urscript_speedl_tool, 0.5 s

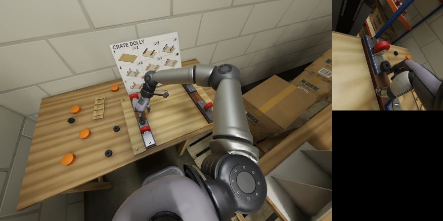R -114 524 311, 0 100 0, -61 0 -79, 27, tips 13 13 104, 11 68 105, 6 36 62, -8 34 55. Base. Head -23 57. Camera 594, 0 84 54, 100 0 0

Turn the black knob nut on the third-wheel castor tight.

speedl(in_tool([0.057, 0.036, -0.001, 0.00, 0.00, 0.00]), a=5)
rq_move(178)
set_thumb([0.000, 0.000, 0.000])
set_index([0.001, -0.003, 0.002])
set_middle([0.000, 0.000, 0.000])
set_ring([0.000, 0.000, 0.000])
set_base([0.000, 0.000, 0.000])
set_head([0.00, 0.00])
